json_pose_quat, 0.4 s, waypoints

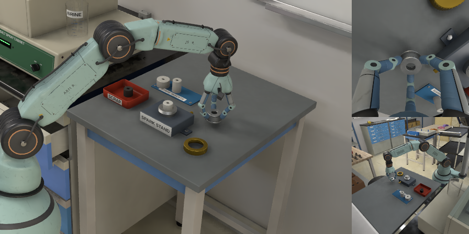R 521 -289 48, 0 0 -100, -19 98 0, 42, tips 0 -29 146, 26 15 146, -24 14 146. Base. Camera -867 -1190 1058, 67 51 -53, 64 -77 6
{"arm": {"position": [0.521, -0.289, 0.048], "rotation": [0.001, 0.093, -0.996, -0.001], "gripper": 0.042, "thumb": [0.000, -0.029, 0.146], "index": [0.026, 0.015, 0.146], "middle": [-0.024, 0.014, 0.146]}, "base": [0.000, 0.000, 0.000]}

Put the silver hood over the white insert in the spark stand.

{"arm": {"position": [0.483, -0.243, 0.112], "rotation": [0.000, 0.142, -0.990, 0.000], "gripper": 0.027, "thumb": [0.000, -0.016, 0.141], "index": [0.010, 0.006, 0.140], "middle": [-0.008, 0.005, 0.139]}}
